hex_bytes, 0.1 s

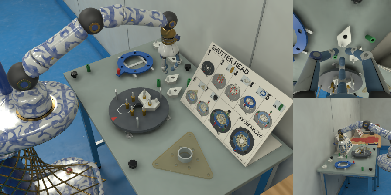R 62 906 1148, 0 100 0, 49 0 -87, 21, tips 0 -19 146, 16 9 147, -16 9 147. Base. Camera 994, -3 69 73, 100 4 0

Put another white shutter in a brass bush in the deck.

80480C80D800800800D9A800800800800800800800800800800800800
